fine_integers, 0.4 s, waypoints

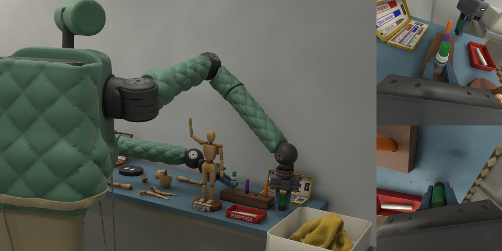R 409 -742 39, 0 -1 -100, 17 -99 1, 27. L 547 -534 64, -23 -88 -41, -97 25 0, 23. Base. Camera -1553 -741 691, 97 19 -18, 20 -98 5
40863,-74224,3883,31219,2693,36,2651,54745,-53420,6405,12822,-16554,8288,2269,0,0,0

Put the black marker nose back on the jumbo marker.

41064,-73856,12816,30568,7020,30,25,54743,-53399,6394,12836,-16560,8287,0,-1,2,-2
